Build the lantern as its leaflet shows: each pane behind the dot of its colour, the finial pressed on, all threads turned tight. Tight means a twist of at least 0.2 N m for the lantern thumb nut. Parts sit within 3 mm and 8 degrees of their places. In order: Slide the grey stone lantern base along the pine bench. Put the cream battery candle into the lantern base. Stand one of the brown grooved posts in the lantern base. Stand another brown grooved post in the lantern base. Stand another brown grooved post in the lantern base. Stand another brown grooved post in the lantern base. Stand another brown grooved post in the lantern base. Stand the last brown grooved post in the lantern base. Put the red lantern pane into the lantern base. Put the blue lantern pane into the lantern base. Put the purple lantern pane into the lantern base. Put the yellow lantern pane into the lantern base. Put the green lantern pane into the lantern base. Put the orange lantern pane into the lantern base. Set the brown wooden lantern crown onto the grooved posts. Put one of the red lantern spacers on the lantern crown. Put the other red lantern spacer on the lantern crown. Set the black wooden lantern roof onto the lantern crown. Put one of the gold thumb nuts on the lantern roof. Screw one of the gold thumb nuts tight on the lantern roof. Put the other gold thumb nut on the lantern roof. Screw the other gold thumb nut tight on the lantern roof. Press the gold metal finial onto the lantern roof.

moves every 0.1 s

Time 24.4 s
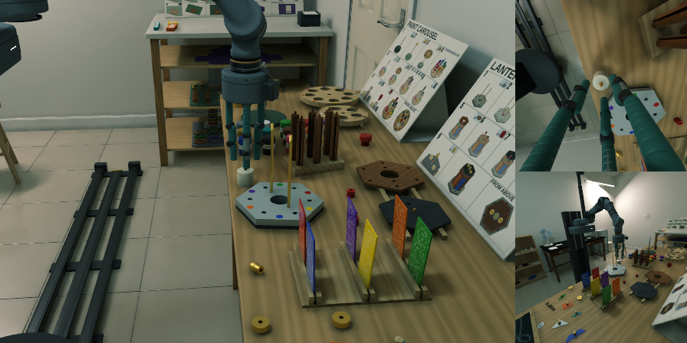C526 R493619516499600500582500558045e451504515

hold
R500500500
hold
R500501500
R500505500
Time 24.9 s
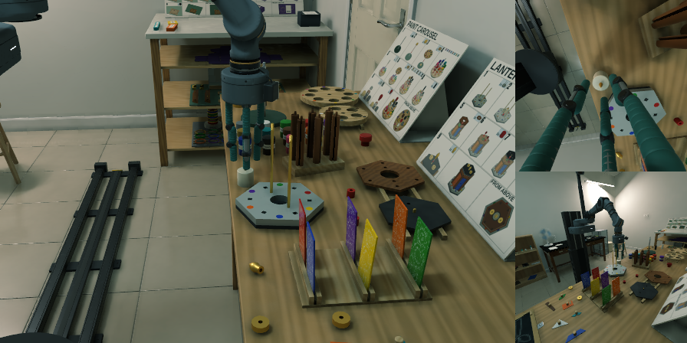C526 R493619516500600501582500557045e451504514

R500510500
R500514500
R500514500
R500511500
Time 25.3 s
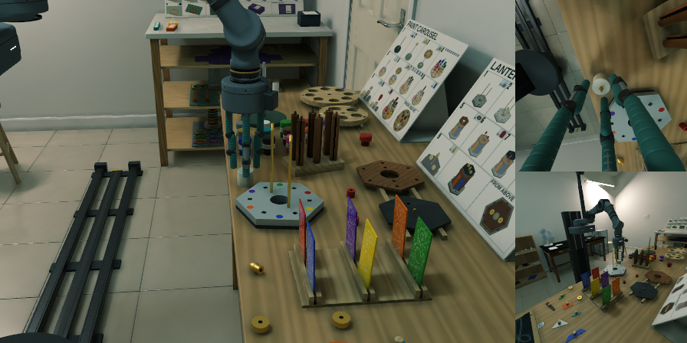C526 R493624516500600501582500557045e452508514

R500507500
R500504500
hold
hold
